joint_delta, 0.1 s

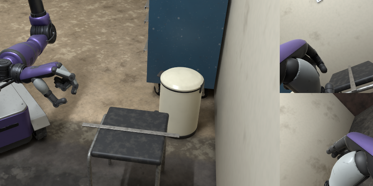R joints 11 24 -19 111 24 -19 88, 799 -155 650, 44 89 -11, 89 -45 -7, 168, tips 26 -19 216, 37 182 218, 7 183 219, -22 184 213, -49 181 180. L joints 13 8 -44 102 103 92 -85, 695 282 507, 60 44 -67, -35 -61 -71, 21, tips 29 -48 196, 29 -115 198, 11 -76 129, -17 -70 115, -37 -69 104. Torso joints 239. Camera 1880 -203 1369, -67 49 -55, 58 81 2

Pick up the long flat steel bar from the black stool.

R500499501501500500500500t500500500i500500500m500500500r500500500l500500500 L537467495448514517423501t500502500i500502499m500499500r500499500l501500500
